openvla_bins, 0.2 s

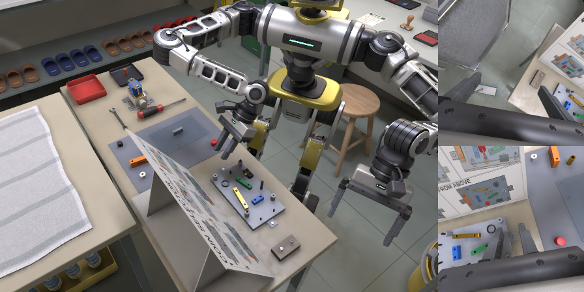R 8 16 974, -47 79 40, -54 -61 58, 30. L 301 170 696, -27 89 37, -83 -41 39, 110. Base. Camera 803, 0 -69 -73

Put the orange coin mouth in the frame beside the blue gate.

92 121 133 130 133 127 69 128 128 128 128 128 128 255 128 128 128
